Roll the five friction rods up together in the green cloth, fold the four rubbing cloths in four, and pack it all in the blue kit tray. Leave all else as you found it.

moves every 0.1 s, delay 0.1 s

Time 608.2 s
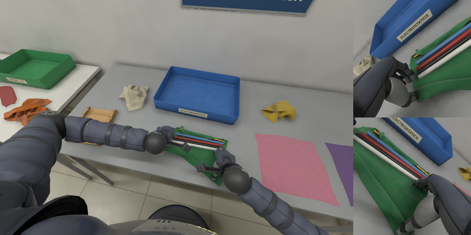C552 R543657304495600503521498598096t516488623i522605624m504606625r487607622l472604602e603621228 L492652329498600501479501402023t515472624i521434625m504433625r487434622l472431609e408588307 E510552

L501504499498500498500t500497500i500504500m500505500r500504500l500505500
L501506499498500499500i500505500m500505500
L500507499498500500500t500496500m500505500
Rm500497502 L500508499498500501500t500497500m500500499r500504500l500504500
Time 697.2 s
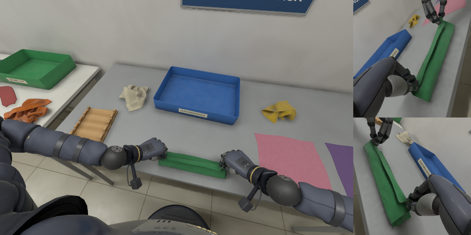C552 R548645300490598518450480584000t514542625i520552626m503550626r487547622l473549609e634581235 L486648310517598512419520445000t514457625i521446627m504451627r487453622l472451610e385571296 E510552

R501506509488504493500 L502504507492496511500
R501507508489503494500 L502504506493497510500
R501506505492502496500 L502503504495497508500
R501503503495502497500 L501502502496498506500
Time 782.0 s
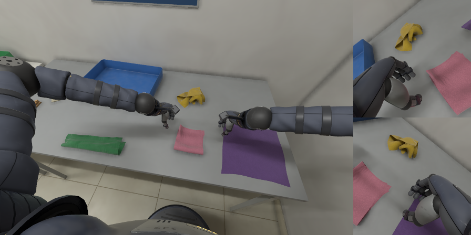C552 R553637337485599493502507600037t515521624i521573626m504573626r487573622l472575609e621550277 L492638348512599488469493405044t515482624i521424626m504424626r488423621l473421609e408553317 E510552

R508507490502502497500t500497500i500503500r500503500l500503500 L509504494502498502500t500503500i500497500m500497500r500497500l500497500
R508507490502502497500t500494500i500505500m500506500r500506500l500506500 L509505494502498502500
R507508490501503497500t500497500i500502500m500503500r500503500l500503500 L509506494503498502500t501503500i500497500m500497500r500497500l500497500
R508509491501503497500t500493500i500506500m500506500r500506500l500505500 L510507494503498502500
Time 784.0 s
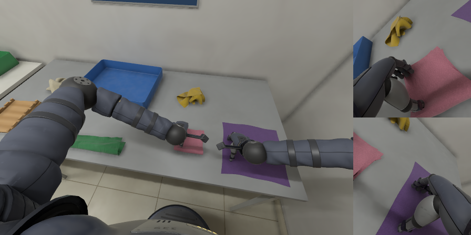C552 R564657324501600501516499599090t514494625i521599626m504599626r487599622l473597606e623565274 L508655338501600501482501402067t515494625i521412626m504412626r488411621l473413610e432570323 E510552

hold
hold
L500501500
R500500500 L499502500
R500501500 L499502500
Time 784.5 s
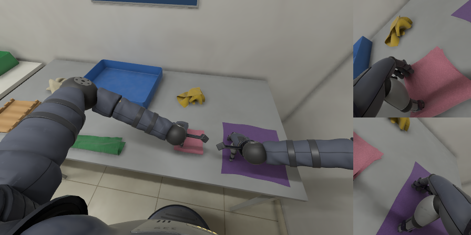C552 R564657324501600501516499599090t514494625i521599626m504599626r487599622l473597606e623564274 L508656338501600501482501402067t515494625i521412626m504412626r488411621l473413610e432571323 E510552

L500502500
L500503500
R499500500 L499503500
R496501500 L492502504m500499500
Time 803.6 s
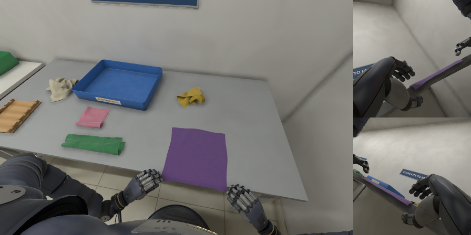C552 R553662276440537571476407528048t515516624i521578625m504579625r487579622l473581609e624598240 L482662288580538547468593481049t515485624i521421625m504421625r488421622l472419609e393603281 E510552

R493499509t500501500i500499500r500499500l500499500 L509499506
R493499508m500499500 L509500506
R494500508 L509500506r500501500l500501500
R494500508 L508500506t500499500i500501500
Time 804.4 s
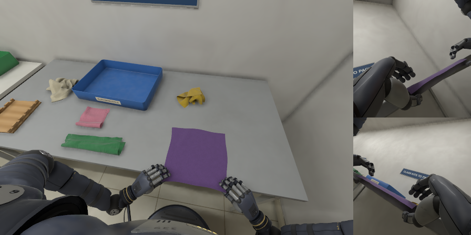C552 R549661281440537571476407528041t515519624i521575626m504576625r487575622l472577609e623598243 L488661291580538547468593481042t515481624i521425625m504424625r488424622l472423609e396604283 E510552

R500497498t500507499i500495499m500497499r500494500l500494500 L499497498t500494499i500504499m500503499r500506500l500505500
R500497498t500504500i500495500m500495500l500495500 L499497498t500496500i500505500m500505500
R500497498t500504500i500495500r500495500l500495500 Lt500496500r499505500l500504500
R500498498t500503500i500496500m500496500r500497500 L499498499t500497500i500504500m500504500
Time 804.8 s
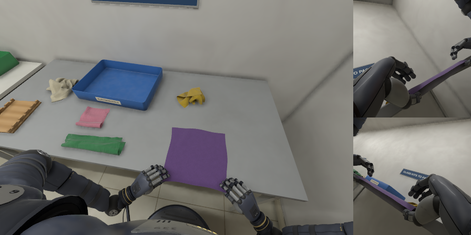C552 R549660281440537571476407528031t515524624i521569625m504571625r487569622l472571609e624597243 L488660291580538547467593481032t515477624i521430625m504429625r488431622l472428609e395603283 E510552

Rt500501500i500499500m499500500r500496500l500496500 L499498498t500497500i500505500m500505500r500504500l500505500
R500499499t500506499i500497500m500498500 Lt500497500m500505500
R501499499t500503500i500496500m500495500r500496500l500496500 L499500498t499497500i500505500m500504500r500504500l501505500
R501499499t500503500i500495500 L499499499t499497500m500504500
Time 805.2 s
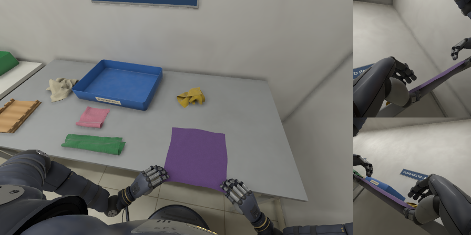C552 R549659280440537571476407528023t515529624i521565625m504568625r487565622l472567609e624597242 L488659290580538547467593481023t515473624i521435625m504435625r488435622l472434609e395603283 E510552

Rt500502501i500496500m500495500r500497500l500497500 L499499499t500497500i500503500m500504500r500503500
R500499499t500503500m500496500 L499499499t500496500l500501500
R501500499t500501500m500499500r500495500l500495500 L499500498t500496500i500502500m500503500r500502500l500502500
R501500498t500507498i500495499m500498499r500495500l500494500 Lt500501500i500501500m500500501r500503500l500503500
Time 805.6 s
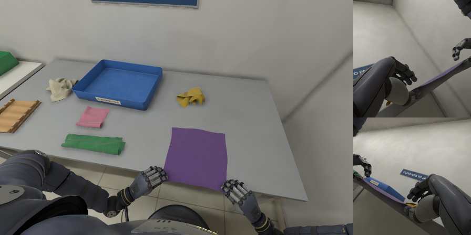C552 R549659280440537571476407528016t516531624i521562625m504562625r487561622l472563609e625597242 L487659290580538547467593481015t515469624i521439625m504439625r487438622l473436609e394603283 E510552

Rt500501500i500499500m500499500l500496500 L499500499t500496499i500504499m500502500r500506500l500506500
R500500499t500506498i500497499m500498499 Lt500498500i500501500m500501500r500500499l500500501
Rt499499501i500499501m500498501r500497500l500496500 Lt500496499i500502499m500502499r500504500l500504500
Rt499501501i500497501m500496501r500495500l500494500 Lt500499501i500502501m500504500r500504500
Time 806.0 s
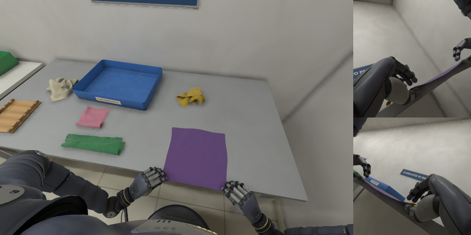C552 R549659279440537571476407528009t515536623i521558625m504561625r487557622l472558609e625597242 L487659289580538547468593481011t515466624i521441625m504440625r487442622l473440609e394603282 E510552

Rt500501501i500497500r500495500l501494500 Lt500497501i500503501m500505500r500505500l500506500
Rt500504501i500494500m500494500r500495500l501494500 Li500504500m500505500r500506500l500505500
Rt500504501i500494500m500494500r500495500l501495500 Lt500495500i500507500m500505500r500505500l500505500
Rt500505500i500494500m500494500r500495500 Lt500494500i500506500m500505500r500506500l500505500
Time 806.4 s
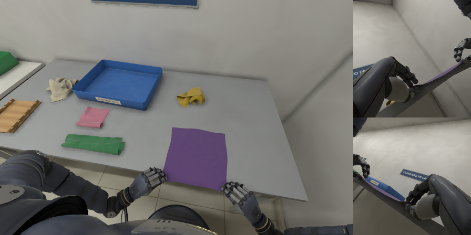C552 R549659279440537571476407528001t515537625i521553626m504554626r487550622l472550610e625597242 L487659289580538547468593481002t515463625i521445626m504446625r487449622l472447609e394603282 E510552

Rt500507499i500493498m500494499 Lt500494500i500507499m500505500l500504500
Rt500508499m500494499 Lt500494500i500506498m500506500
Rt500507498m500498499 Lt500492499
Rt501515495i499493497m500496497 Lt500493498m500502499
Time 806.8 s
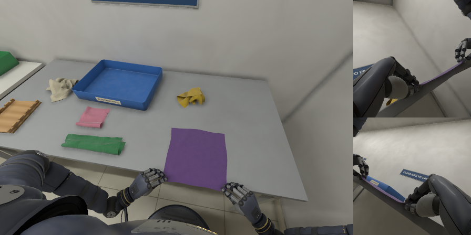C552 R549659279440537571476407528000t515537626i521550625m504551627r487547622l473549609e625597242 L487659289580538547468593481000t515461626i521449626m504451627r487453622l472451609e394603282 E510552

Rt502522492i499489496m500494496 Lt501486495i499509497m501504497
Rt502524491i499489495 Lt502480492i499512495m501506496
Rm501493497 Lt502478492i498513495
Lt502479492
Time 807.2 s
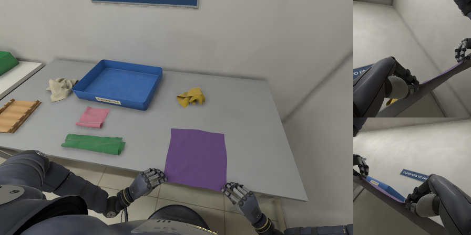C552 R549659279440537571476407528000t514541625i523549625m503552626r487547622l473549609e625597242 L487659289580538547468593481000t515460625i522449626m504451626r487453622l472451609e394603282 E510552

Ri497489496
hold
hold
hold
hold
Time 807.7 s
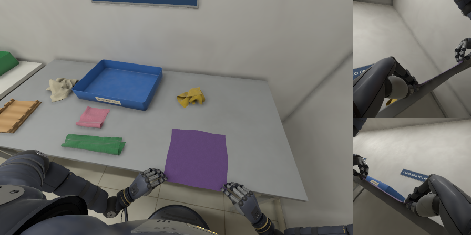C552 R549659279440537571476407528000t513542624i521549625m504553627r487547622l473549609e625597242 L487659289580538547468593481000t515459625i520449626m504451626r487453622l472451609e394603282 E510552

R501494503498500499500 L500494502500500501500
R501487506497500497500 L501488506499500503500
R501482509495500496500 L502483509497499505500
R501479511494500495500 L502480511496499507500
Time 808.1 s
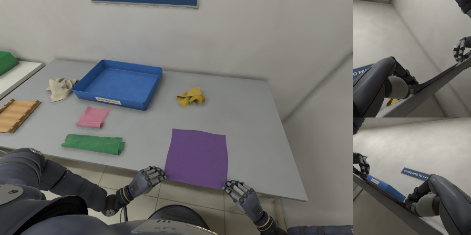C552 R550655282441543569472410532000t513542624i521549625m504553627r487547622l473549609e628591241 L487655292578542546464591479000t515459625i520449626m504451626r487453622l472451609e391599283 E510552

R502479514492501493500 L503479513495499509500
R502480515491501492500e515472484 L504479515494499510500
R502481515490501492500 L504480515493499511500
R502482516490502492500t504518493 L503482515493498511500
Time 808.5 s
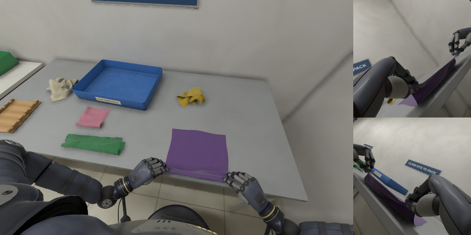C552 R550646288448558563463418544000t513543624i522550625m504553627r487547622l473549609e635579235 L489646298570557543451582470000t515459625i520449626m504451626r487453622l472451609e384588284 E510552

R502484517490502492500 L503485515493498511500
R502487516489502492500 L504487515493498511500
R502489516489502492500 L504489515493498511500
R502490516490502492500 L504489515493498511500
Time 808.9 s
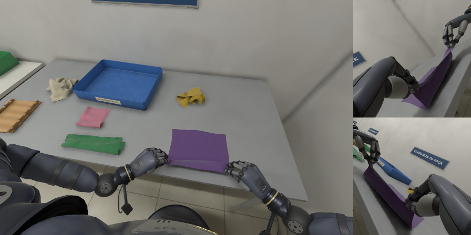C552 R552641295458573554455432558000t513543624i522550626m503553627r487547622l473549609e638570231 L490641304558572538440569460000t515459625i520449626m504450626r487453622l472451609e380580284 E510552

R502490516490503492500 L503490515492497511500
R502490516489503492500 L504491515492497511500
R501491516489502493500 L504492516492497511500
R501492516489503493500 L504492516492497511500
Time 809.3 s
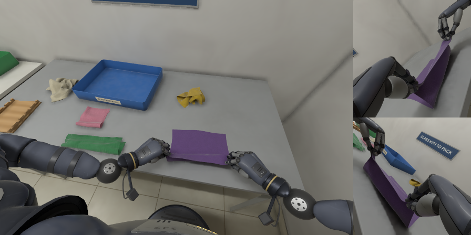C552 R552637301469585542450447569000t513544624i522550626m503554627r487547622l473549609e639566232 L491637311544585531432553450000t515459625i520449626m504450626r487453622l472451609e381575289 E510552

R501493516489503492500 L503493515492497511500
R501494515489503492500 L503495515492497511500e514479526
R502496516489503492500 L504496515492497511500
R502497516489503492500 L504497515492498512500
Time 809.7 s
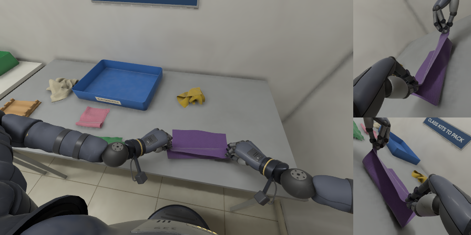C552 R553635308480594529448465578000t513544624i522551626m503554628r487547622l473549609e638560242 L493635317529593522427536442000t515458625i520448626m504450626r487453622l472451609e387567299 E510552

R503499516488503492500e494484530 L503499515492497511500
R503501515488503493500e493487527 L503500515491496511500
R502502515488504493500e492488528 L503502515491496511500
R502503516489505493500e490488530 L503503514491496510500
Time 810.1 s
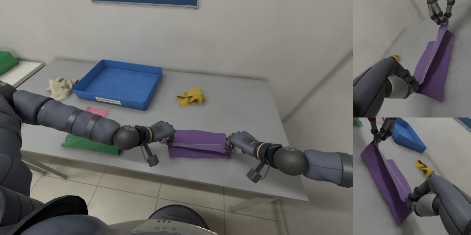C552 R554635314491599513449484584000t514545624i522551626m503554628r487547622l473549609e635555255 L494635323513599510425516436000t515458625i520448626m504450626r487453622l472451609e396558309 E510552

R502505516488505494500e489490529 L503505515491495510500
R502506515488505494500e488493527 L503506515491495510500
R503507516489504493500 L503507515491495510500
R503508516489504493500e484497526 L503508515491496510500e526488513
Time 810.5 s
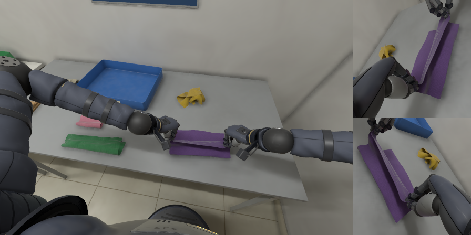C552 R554638320501600497453503588000t514545624i522552626m503555628r487547622l473549609e629551267 L495638329499600497429497430000t515458625i520448626m504450626r487453622l472451609e408550317 E510552

R503509516488505493500e484498525 L502509516491496510500e521496510
R503510516488505494500 L502510516491496510500
R503510518489505494500 L502511517491495510500
R504512519488505494500t503515494e480501524 L503511518491495509500e525502509
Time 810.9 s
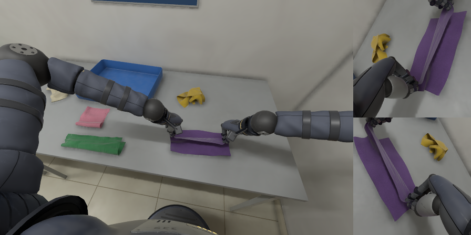C552 R555641327509597479459522589000t514545623i522552626m503555628r487547622l473549609e621548278 L496641335485597483435478428000t515458625i520448626m504450626r487453622l472451609e418546322 E510552

R505514519488505494500e481509522 L503513519490495509500e520510507
R505516519488505494500e481512521 L503516520490495509500e523513507
R505518520489505495500e478512521 L502519520491495508500
R505519519489504495500 L502519519492496508500
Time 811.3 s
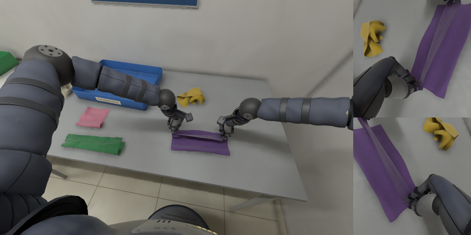C552 R556647334514591462467540585000t514545623i522552626m504555628r487547622l473549609e612552287 L498646343476592468444460428000t515458625i520448626m504450626r487453622l472451609e428551325 E510552

R505520518490503495500 L501520518492497507500
R504520517492502496500 L500521516493499506500
R504517512495501497500 L500517512496500504500
R504512506497501498500 L499511507498500503500
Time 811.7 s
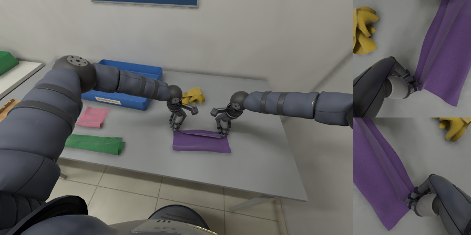C552 R557653341517585451471552580000t514545623i522552626m504555628r487547622l473549609e603558294 L500653349470586459448449431000t515458625i520448626m504450626r487453622l472451609e437558326 E510552

R503507502 L497507503
hold
L497503500
hold
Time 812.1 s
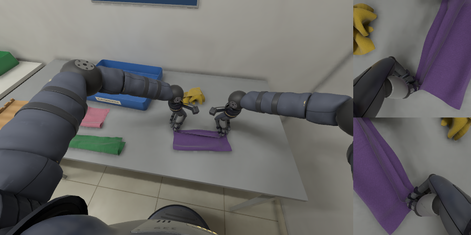C552 R557654342517585450472553580000t514545623i522552626m504555628r487547622l473549609e601559295 L500654350469585458449448432000t516458625i520448626m504450626r487453622l472451609e439559326 E510552

hold
R503503500 L498503500
R502503501 L499503499
R500504502 L500503499
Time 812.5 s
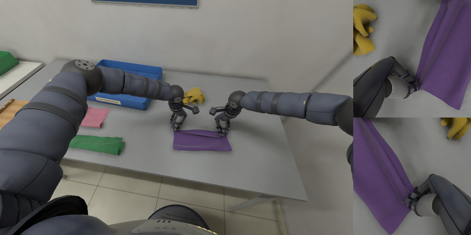C552 R557654343517585450472553580000t514545623i522552626m504555628r487547622l473549609e601559295 L500654350469585458449448432000t516458625i520448626m504450626r487453622l472451609e439559326 E510552

R500504502 L500504499
R500503501
hold
hold
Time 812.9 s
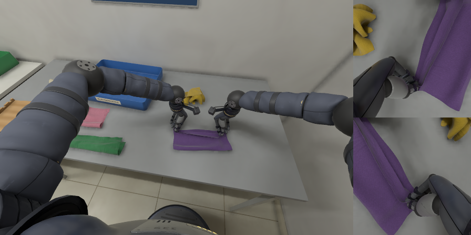C552 R557655343518585450472553580000t514545623i522552626m503555628r487547622l473549609e600560295 L500655350468585458449448432000t516458625i520448626m504450626r487453622l472451609e440560326 E510552

hold
R502501499t503513495i498488495m501490495r500501500l499501500 L499501500t501483493i500512495m500506497r500499500
Rt502506498i499494497m501494496r500504500l499504500 L498501500t500490496i501507497m500502498r500497500l500497500
R502500500t502493500i499504499m501503497r500510500l499510500 L498500500t500504499i501494500m500492499r500492500l500491500
R502500500t502494501i499502499m500499497r500507500l499506500 Lt499501499i501496500m501495499r500494500l500495500
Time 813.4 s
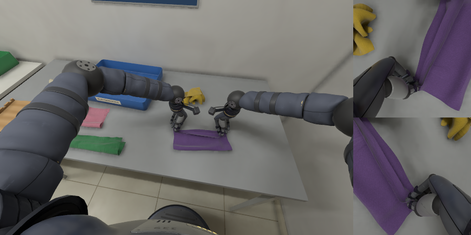C552 R557655343518585450472553580000t514543624i522553626m504556627r487551622l472553609e600560295 L500655350468585458449448432000t515460625i521448626m504449625r487450622l472447609e439560326 E510552

R502500500500500500500t502486501i499511500m500507498r500509500l500509500 L499500500t500510499i500489499m500488500r500487500l500491500
Ri500510500r500508500 L499499500i500489499r500492500
R500499499t500493500i500506500m500505500l500507500 Lt500507500i500494499r500493500l500493500
Rt499499500l501504500 Li500499500l500495500
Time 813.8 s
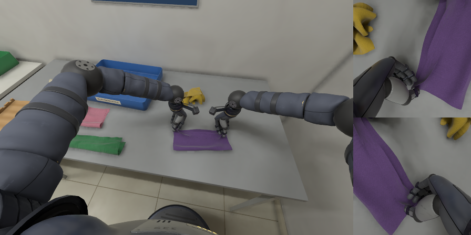C552 R558655343518585450472553580017t516530625i521563625m504562625r487562622l472562609e601560295 L499654350468585458450447431017t515469624i521437625m504438625r487438622l472438609e439559326 E510552

Ri500499500
Rt500501500
R500500501r500501500l500501500 L501500501
R500500506 L502499505
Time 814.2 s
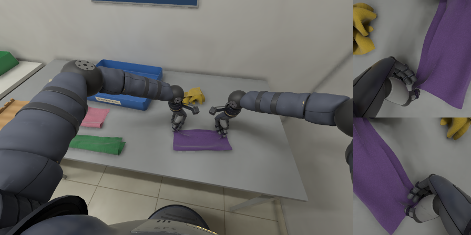C552 R558655343518585450472553580016t515531625i521562625m504562625r487563622l473565609e601560295 L500654351468585458449448431017t515469624i521438625m504437625r487437622l472435609e439559326 E510552

R500499512t500498500i500502500m500502500r500502500l500502500 L504498510500499499500i500499500r500499500l500499500
R500496513502500501500 L504496512502498498500
R500493510506501502500t500497500i500503500m500503500r500502500l500502500 L502494511505497497500
R501490504510502503500e512488494 L499490505509494496500e489484500
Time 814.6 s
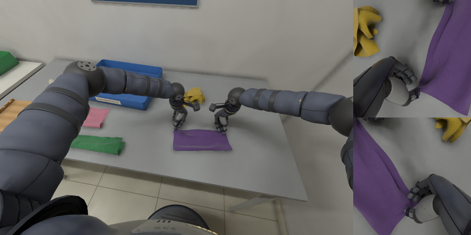C552 R557653348516587453472550582020t515529625i521564625m504564625r487565622l473567609e600560295 L501653355472587460450451428017t515469624i521437625m504437625r487436622l472434609e439559326 E510552

R502488498512502503500t500498500i500502500m500502500r500502500l500502500 L497488499511492494500t500501500m500499500e485481500
R503486494513502504500r500502500 L496487495512492493500
R504486492513502504500t500498500i500502500m500502500r500503500l500503500 L493487494512492494500
R506485490513502504500r500502500 L491485492511491494500
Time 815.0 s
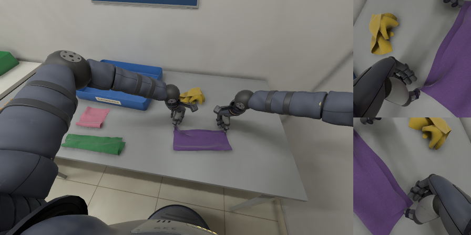C552 R559648347510595470472531591024t515527624i521567625m504567625r487567622l472569609e609554290 L500648355484595474456469416019t515470624i521437625m504436625r487436622l472434609e431552325 E510552

R508485487512502504500t500497500i500502500m500502500r500502500l500502500 L489484490511491494500i500499500r500499500l500499500
R509484484511501504500 L486484488511492494500
R509485482510501504500i500502500m500502500r500501500l500501500 L486485487509493494500
R507488486508501503500i500501500m500501500 L489489490507495496500e482496494
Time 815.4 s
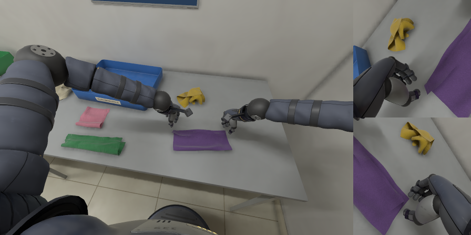C552 R562641342504599487473513595029t515525624i521569625m504569625r487569622l472571609e621552278 L495641350495599488464487407019t515470624i521436625m504436625r487435622l472433609e419549322 E510552

R505493491505501501500 L493494494504497498500e489498496
L497497498e495500498
R501500500500500500500 Le497501499
L500500500500500500500
